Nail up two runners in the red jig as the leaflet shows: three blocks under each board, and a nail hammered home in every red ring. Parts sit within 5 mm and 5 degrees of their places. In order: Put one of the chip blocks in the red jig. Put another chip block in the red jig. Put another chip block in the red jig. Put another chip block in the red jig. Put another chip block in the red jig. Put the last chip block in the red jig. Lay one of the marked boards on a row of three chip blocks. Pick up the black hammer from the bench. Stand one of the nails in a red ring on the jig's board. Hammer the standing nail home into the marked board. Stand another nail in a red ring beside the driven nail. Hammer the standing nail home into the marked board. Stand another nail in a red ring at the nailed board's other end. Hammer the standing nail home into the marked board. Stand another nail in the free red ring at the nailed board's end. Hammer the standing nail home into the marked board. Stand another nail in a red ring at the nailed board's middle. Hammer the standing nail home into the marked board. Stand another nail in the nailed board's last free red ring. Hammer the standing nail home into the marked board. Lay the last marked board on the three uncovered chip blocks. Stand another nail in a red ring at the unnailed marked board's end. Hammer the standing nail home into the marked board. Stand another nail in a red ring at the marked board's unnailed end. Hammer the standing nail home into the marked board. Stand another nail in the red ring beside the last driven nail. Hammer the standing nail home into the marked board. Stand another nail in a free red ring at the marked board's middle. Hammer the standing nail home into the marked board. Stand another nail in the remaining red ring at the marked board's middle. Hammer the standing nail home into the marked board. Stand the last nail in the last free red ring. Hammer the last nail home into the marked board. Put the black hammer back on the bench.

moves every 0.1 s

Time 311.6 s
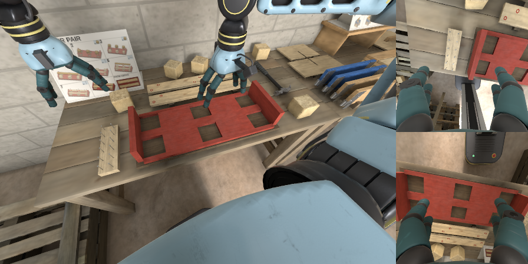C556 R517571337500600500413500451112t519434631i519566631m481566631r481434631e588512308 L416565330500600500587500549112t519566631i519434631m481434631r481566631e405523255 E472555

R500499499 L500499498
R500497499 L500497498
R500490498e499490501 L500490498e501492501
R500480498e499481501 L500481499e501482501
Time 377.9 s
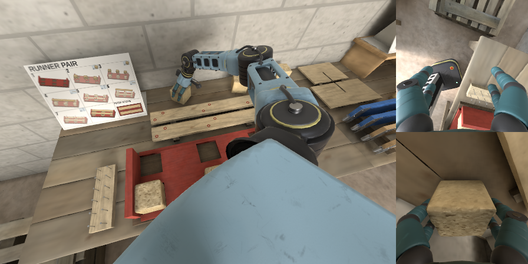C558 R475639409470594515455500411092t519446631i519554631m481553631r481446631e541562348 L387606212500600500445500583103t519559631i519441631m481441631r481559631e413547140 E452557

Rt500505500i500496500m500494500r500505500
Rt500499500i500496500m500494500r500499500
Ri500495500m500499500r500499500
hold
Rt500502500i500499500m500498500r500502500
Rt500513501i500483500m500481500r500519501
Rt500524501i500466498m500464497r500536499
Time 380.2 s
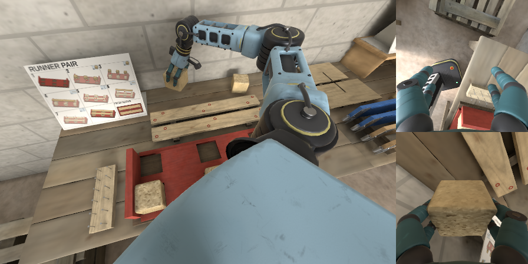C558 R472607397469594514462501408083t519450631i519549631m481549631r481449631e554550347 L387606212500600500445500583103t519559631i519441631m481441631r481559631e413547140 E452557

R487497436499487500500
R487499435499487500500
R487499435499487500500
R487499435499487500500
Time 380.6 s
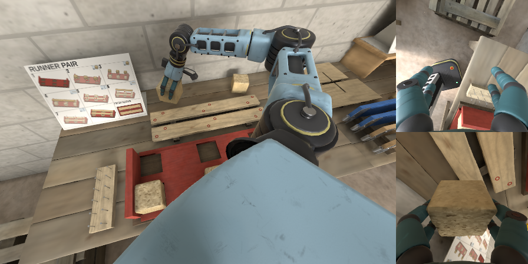C558 R468607378467594510474501403083t519450631i519549631m481549631r481449631e559550346 L387606212500600500445500583103t519559631i519441631m481441631r481559631e413547140 E452557

R487499435499487500500
R487499435499487501500e497498502
R487499435499487501500e494497502
R487498435499487501500
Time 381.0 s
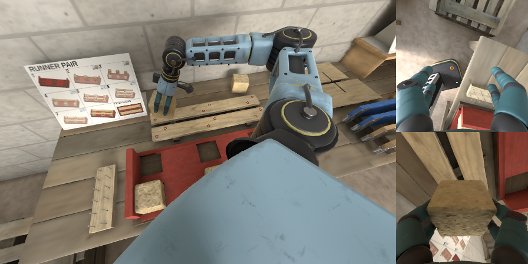C558 R463607353466594504491501400083t519450631i519549631m481549631r481449631e559549346 L387606212500600500445500583103t519559631i519441631m481441631r481559631e413547140 E452557

R487498435499487500500
R487498435499487500500
R487499435499487500500
R488499436499487500500
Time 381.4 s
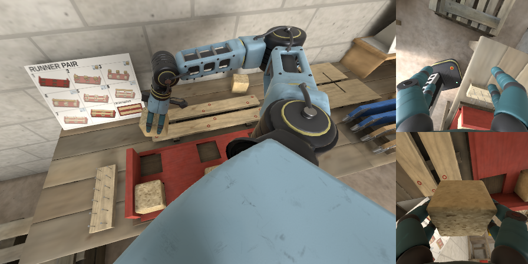C558 R459607330466594498506500400083t519450631i519549631m481549631r481449631e552550348 L387606213500600500445500583103t519559631i519441631m481441631r481559631e413547140 E452557

R488500437499487500500e468499507
R489503441500488500500
R490509447500489500500
R492521462499492501500
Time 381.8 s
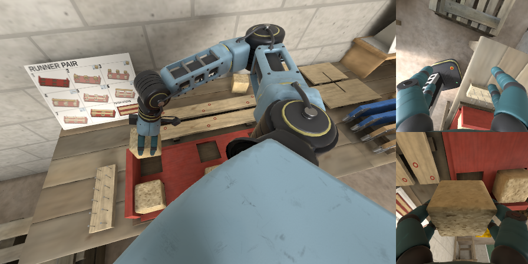C558 R455608310467594494520501402083t519450631i519549631m481549631r481449631e540550349 L387606213500600500445500583103t519559631i519441631m481441631r481559631e413547141 E452557

R494534478
R496545491499498501500
R498547497e490519498
R500534499
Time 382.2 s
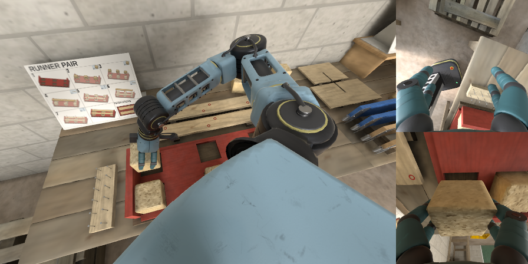C558 R453622304467594491524500403083t519450631i519549631m481549631r481449631e534556349 L387606213500600500445500583103t519559631i519441631m481441631r481559631e413547140 E452557

hold
hold
hold
hold
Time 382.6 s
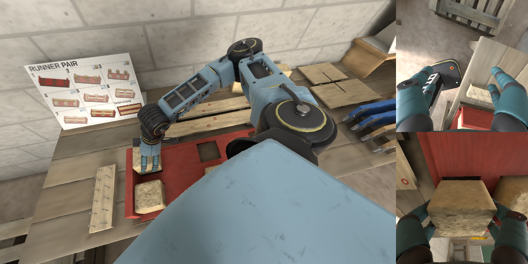C558 R453627304467594491524500403083t519450631i519549631m481549631r481449631e534558349 L387606213500600500445500583103t519559631i519441631m481441631r481559631e413547141 E452557

hold
hold
R502499500
R502499501
hold
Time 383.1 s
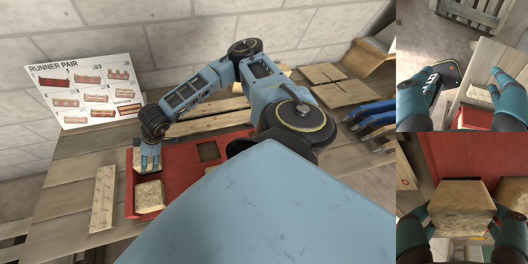C558 R453627304467594491524500403083t519450631i519549631m481549631r481449631e534558349 L387606213500600500445500583103t519559631i519441631m481441631r481559631e413547141 E452557

hold
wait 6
R500501499
R499505498
R498509498500501500500
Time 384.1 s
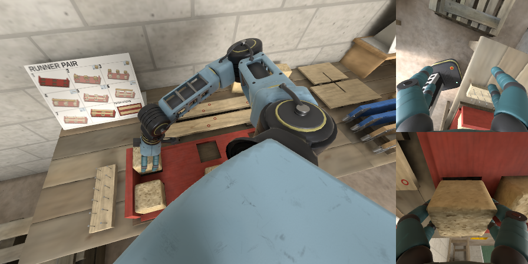C558 R452628304467594491524500403083t519450631i519549631m481549631r481449631e533558349 L387606213500600500445500583103t519559631i519441631m481441631r481559631e413547141 E452557

R499512498
R500513498
R501512499
hold
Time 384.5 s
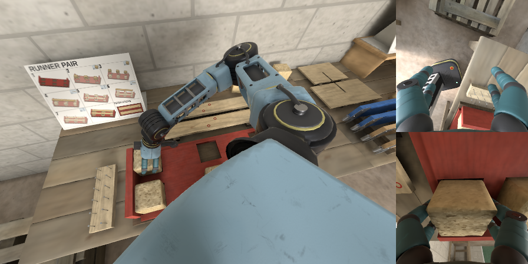C558 R451632303467594492524500403083t519449631i519549631m481549631r481449631e532560348 L387606213500600500445500583103t519559631i519441631m481441631r481559631e413547141 E452557

hold
hold
hold
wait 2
R501501499
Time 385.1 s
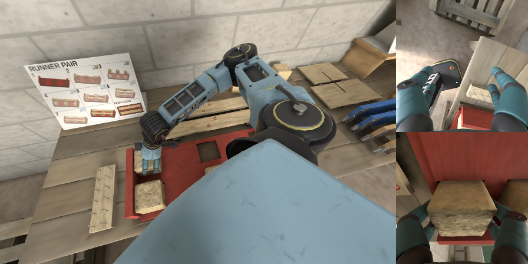C558 R452633303467594492524500403083t519450631i519549631m481549631r481449631e532561348 L387606212500600500445500583103t519559631i519441631m481441631r481559631e413547140 E452557

R501504499t500522500i500464496m500464496r500534497
Rt500507501i500488501m500488501r500512501
Rt500499500i500501500m500501500r500499500
R501499499t500497500i500503500m500503500r500497500
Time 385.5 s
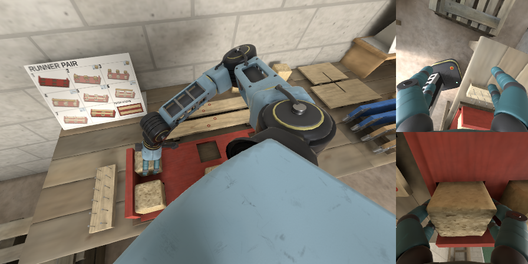C558 R452635303467594492524500403087t519447631i519551631m481551631r481447631e532562348 L387606212500600500445500583103t519559631i519441631m481441631r481559631e413547140 E452557

Rt500496500i500505500m500505500r500496500
Rt500493500i500509500m500510500r500492500
Rt500493500i500507500m500508500r500492500
Rt500497500m500504500r500497500
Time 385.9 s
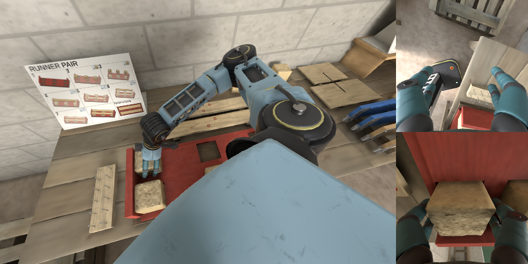C558 R451635303467594492524500403103t519439631i519558631m481559631r481439631e531562348 L387606213500600500445500583103t519559631i519441631m481441631r481559631e413547141 E452557

R501498500r500501500
R501487500t500502500
R501474500
R501464500e503482503
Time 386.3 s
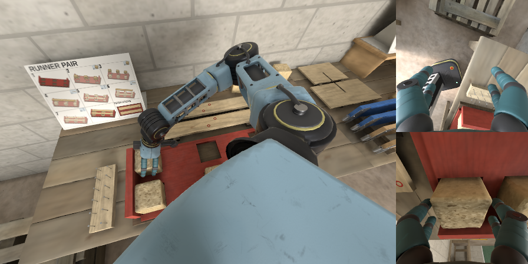C558 R451631303466594492523500403102t519441631i519559631m481559631r481441631e532560348 L387606213500600500445500583103t519559631i519441631m481441631r481559631e413547141 E452557

R501462500
R501461499
R501464500
R501475499
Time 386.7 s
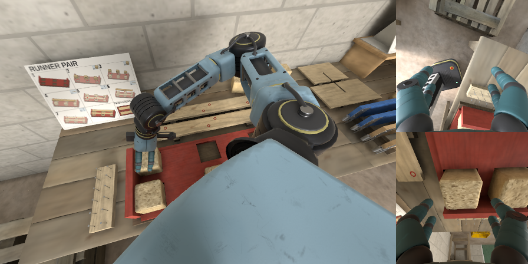C558 R451617303466594492523500403102t519441631i519559631m481559631r481441631e533554349 L387606213500600500445500583103t519559631i519441631m481441631r481559631e413547141 E452557

R501487500
hold
hold
hold
hold
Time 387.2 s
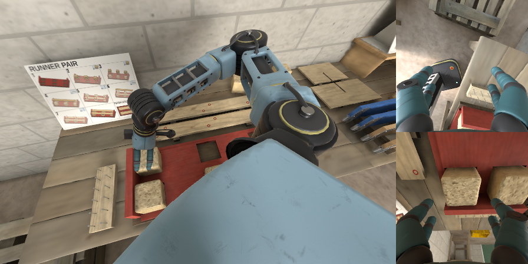C558 R451614303467594492523500403102t519441631i519559631m481559631r481441631e533553349 L387606213500600500445500583103t519559631i519441631m481441631r481559631e413547141 E452557

B497494500
B493483500
B487471500
B483460500
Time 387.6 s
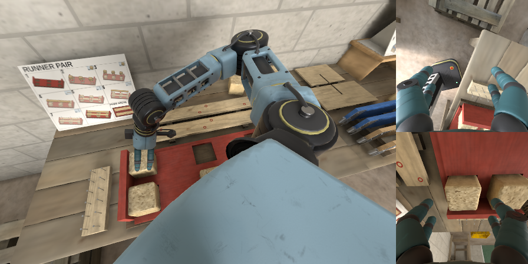C558 R453614304467594492523500403102t519441631i519559631m481559631r481441631e534553349 L388606213501600501445500583103t519559631i519441631m481441631r481559631e413547141 E452557

B479451501
B476444501
B474441501
R500500499 B473440500
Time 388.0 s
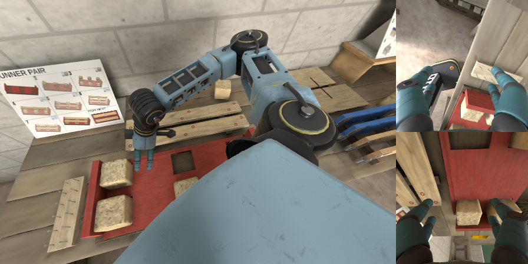C558 R452614303467594492523500403102t519441631i519559631m481559631r481441631e531553348 L387606213500600500445500583103t519559631i519441631m481441631r481559631e410547139 E452557

B474442500
B476446500
B480453501
B484462500
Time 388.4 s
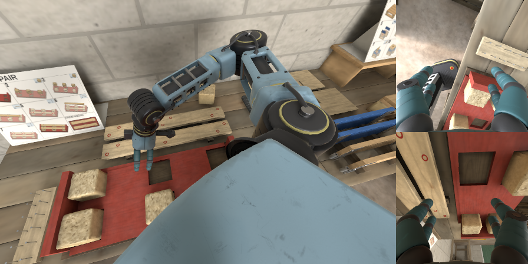C558 R451614303466594491524500403102t519441631i519559631m481559631r481441631e530553348 L386605212500600500445500583103t519559631i519441631m481441631r481559631e410547139 E452557

B488473500
L498501498500500500500 B493485500
hold
hold
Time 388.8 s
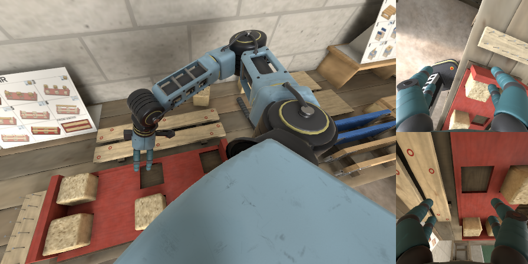C558 R451614303467594491524500403102t519441631i519559631m481559631r481441631e532553349 L386606213500600500445500583103t519559631i519441631m481441631r481559631e412547141 E452557

hold
hold
L503498500
hold
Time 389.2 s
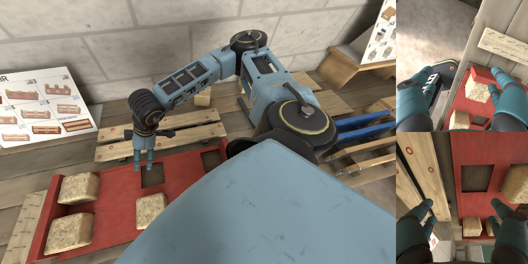C558 R451614303467594492523500403102t519441631i519559631m481559631r481441631e533553349 L387606213500600500445500583103t519559631i519441631m481441631r481559631e413547141 E452557

hold
hold
R505500507500501499500t500498500i500502500m500502500r500498500
R511499517
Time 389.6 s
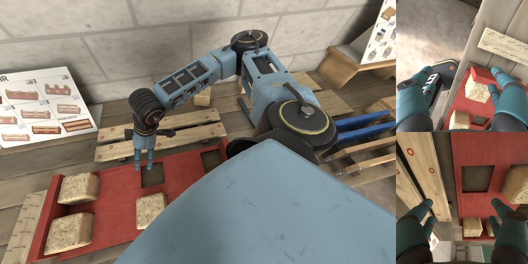C558 R452614304467594492523499403104t519440631i519560631m481560631r481440631e534553350 L387606213500600500445500583103t519559631i519441631m481441631r481559631e413547141 E452557

R519499532500503497500
R525499544501504496500
R530499552501504494500
R531499556501504494500
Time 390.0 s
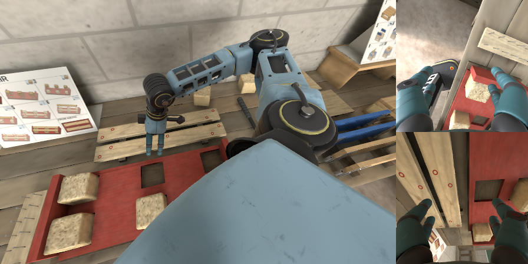C558 R460614320472596493519499402106t519439631i519561631m481561631r481439631e546552349 L386606213500600500445500583103t519559631i519441631m481441631r481559631e413547141 E452557

R532499556501505494500
R532499556501505494500
R532499556501505494500
R532499556501505494500
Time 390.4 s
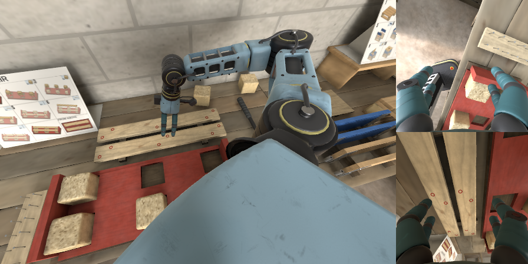C558 R471614340478597495513498401106t519439631i519561631m481561631r481439631e558551346 L386606213500600500445500583103t519559631i519441631m481441631r481559631e413547141 E452557

R532499557501505494500
R532499557501505493500
R532499557501505493500
R531498556501505494500
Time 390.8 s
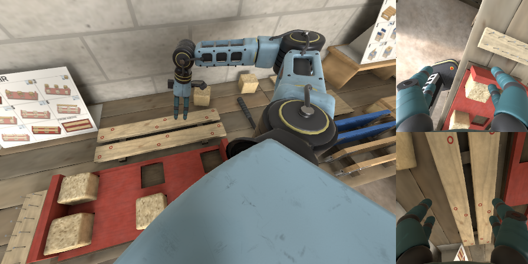C558 R481614360485599497508498400106t519439631i519561631m481561631r481439631e564550344 L386606213500600500445500583103t519559631i519441631m481441631r481559631e413547141 E452557

R531498556501505494500e502496500
R531499556502505494500e497497502
R531499556502505493500e493497504
R531499556502505493500e490499504
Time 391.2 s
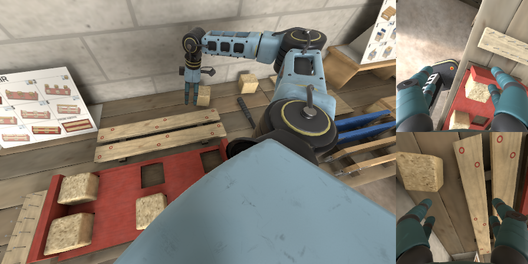C558 R491614378490600498502498400106t519439631i519561631m481561631r481439631e564550344 L386606213500600500445500583103t519559631i519441631m481441631r481559631e413547141 E452557

R531498556501505494500e486499506
R531500555502504494500
R528506549502504494500
R523514540502503495500
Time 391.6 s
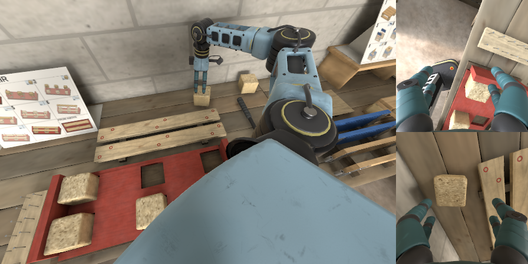C558 R502614399498600499496498400106t519439631i519561631m481561631r481439631e558550346 L386606213500600500445500583103t519559631i519441631m481441631r481559631e413547140 E452557

R514527526
R507537513502502498500
R502530504502501499500
R500516500
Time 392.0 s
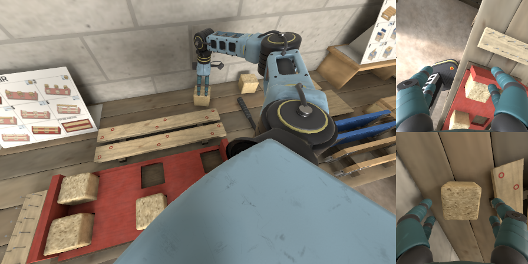C558 R505625404500600499495499400106t519439631i519561631m481561631r481439631e553553347 L387606212500600500445500583103t519559631i519441631m481441631r481559631e413547140 E452557

hold
hold
R501500499
hold
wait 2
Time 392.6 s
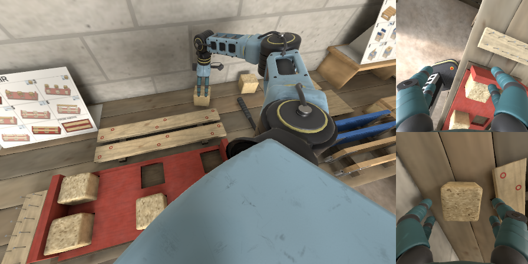C558 R505626404500600500495500400106t519439631i519561631m481561631r481439631e553553347 L386606213500600500445500583103t519559631i519441631m481441631r481559631e413547140 E452557

hold
R500499498
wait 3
R499507500500502500500
R498515501500504500500
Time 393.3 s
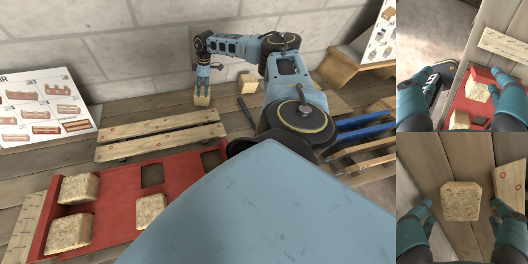C558 R505626404500600500494500400106t519439631i519561631m481561631r481439631e553553347 L386606213500600500445500583103t519559631i519441631m481441631r481559631e413547141 E452557

R498523501500504500500
R498526500
R500527499500501500500
R500525499
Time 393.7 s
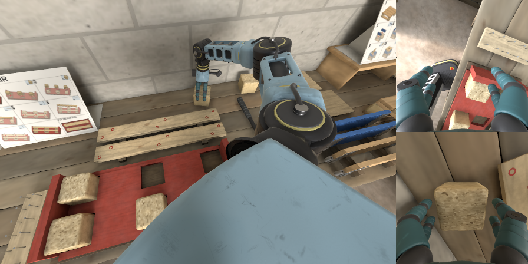C558 R504635404500600500491500400106t519439631i519561631m481561631r481439631e550556348 L386606213500600500445500583103t519559631i519441631m481441631r481559631e413547140 E452557

R501517499
hold
hold
Rt500506500i500495500m500494500r500506500
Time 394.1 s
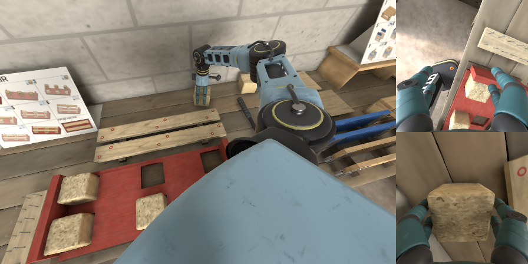C558 R504640404500600500491500400106t519439631i519561631m481561631r481439631e548558348 L387606212500600500445500583103t519559631i519441631m481441631r481559631e413547140 E452557

hold
Rt500506500i500495500m500495500r500505500
Rt500506500i500496500m500495500r500505500
Rt500506500i500496500m500495500r500505500
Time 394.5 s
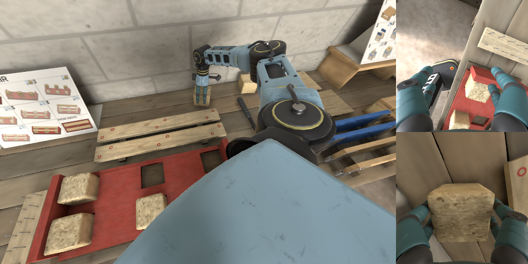C558 R504640404500600500491500400093t519447631i519555631m481555631r481445631e548558348 L386606213500600500445500583103t519559631i519441631m481441631r481559631e413547140 E452557

Rt500501500i500496500m500495500r500505500
Ri500496500m500495500r500505500
Ri500495500m500500501r500501500
Rt500502500i500499500m500498500r500502500
Rt500514501i500484501m500481501r500519501
Rt500525499i500467498m500464497r500536497
Rt500532497i500454493m500452492r500548492
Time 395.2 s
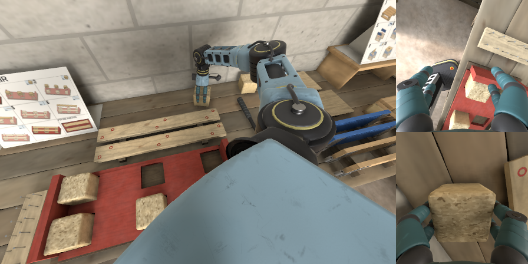C558 R504640404500600500491500400083t519451631i519550631m481550631r481451631e548558347 L386606212500600500445500583103t519559631i519441631m481441631r481559631e413547140 E452557

hold
hold
Ri500454493
Rm500453492
R500499498
R500498498
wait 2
R500489499
R500478499
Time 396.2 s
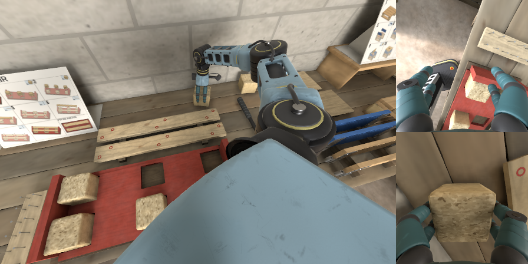C558 R504638404500600500491500400083t519451631i519550631m481550631r481451631e549558347 L387606212500600500445500583103t519559631i519441631m481441631r481559631e413547140 E452557

R500460499
R500444498
R500435498
R499434496
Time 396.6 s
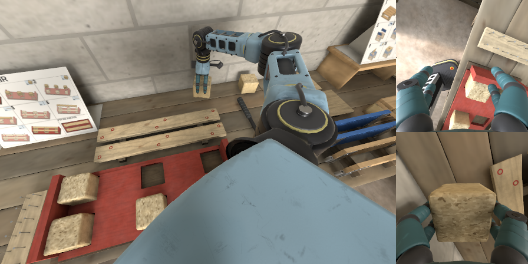C558 R504620404500600500491500400083t519451630i519550631m481551631r481451631e553553347 L387606212500600500445500583103t519559631i519441631m481441631r481559631e413547140 E452557

R494446486500499500500
R488459474500498500500e511487497 Le499501501
R481476459499496500500e513492496
R476488447499495500500e511496496
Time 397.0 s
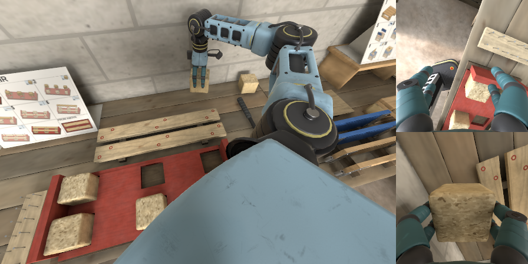C558 R499607394500600501493501400083t519451630i519550631m481551631r481451631e558548346 L386606212500600500445500583103t519559631i519441631m481441631r481559631e413547140 E452557

R473496440499495500500e509499496
R472498438499495500500e505499498
R472498438499495500500
R472499438499494500500
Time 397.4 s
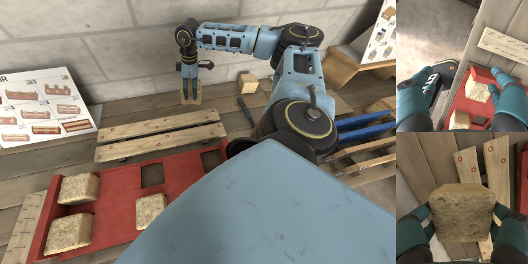C558 R490607373501600501499501400083t519451630i519550631m481551631r481451631e561548345 L386606212500600500445500583103t519559631i519441631m481441631r481559631e413547140 E452557

R472499438499494500500
R472499438499494501500
R472498438498495501500
R472499438498495501500
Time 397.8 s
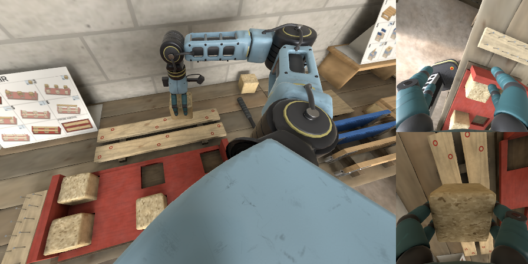C558 R482607355500600501505501400083t519451630i519550631m481551631r481451631e558548346 L387606213500600500445500583103t519559631i519441631m481441631r481559631e413547140 E452557

R472499438499495500500e471497508 Le499501501
R472499438499494500500e465495508
R472498438499494500500
R472498438499494500500
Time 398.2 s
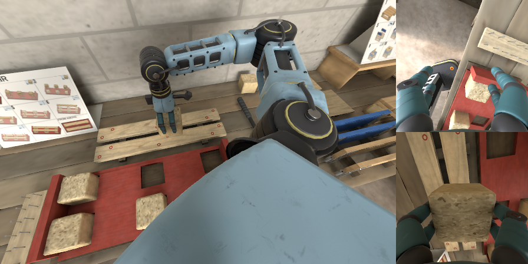C558 R472607334501600501512500401083t519451630i519550631m481551631r481451631e547547349 L387606213500600500445500583103t519559631i519441631m481441631r481559631e413547141 E452557

R473499438499494500500
R473499438499495501500
R473499438499495501500
R473499438499495501500e443499493
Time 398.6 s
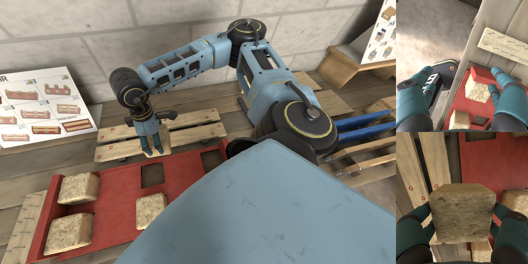C558 R462607310501600501519500402083t519451630i519550631m481551631r481451631e529547349 L387606213500600500445500583103t519559631i519441631m481441631r481559631e413547141 E452557

R474502442499494500500e443500489
R477508448499495500500e448503486
R484521462e463509489
R492535477499498501500
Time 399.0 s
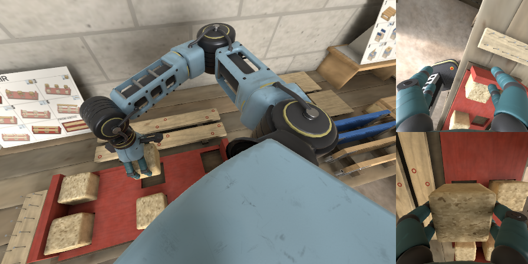C558 R455612294501600501524500403083t519451630i519550631m481551631r481451631e512548345 L387606213500600500445500583103t519559631i519441631m481441631r481559631e414547141 E452557

R497546490
R501548497
R502534499
R502517499
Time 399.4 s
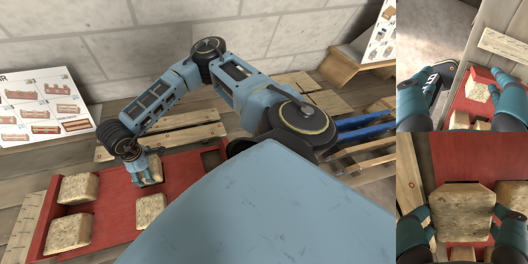C558 R454625292501600500524500403083t519451630i519550631m481551631r481451631e508555343 L387605213500600500445500583103t519559631i519441631m481441631r481559631e413547141 E452557

hold
hold
hold
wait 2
R502499501
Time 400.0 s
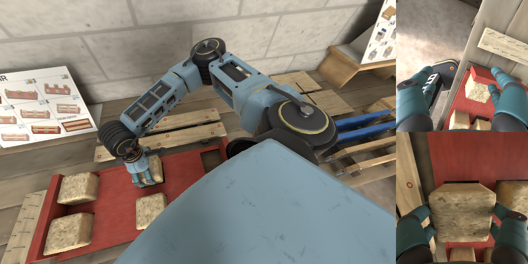C558 R454627292500600500524500403083t519451630i519550631m481551631r481451631e508555343 L387605213500600500445500583103t519559631i519441631m481441631r481559631e413547141 E452557

hold
R502499501
hold
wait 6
R501502501
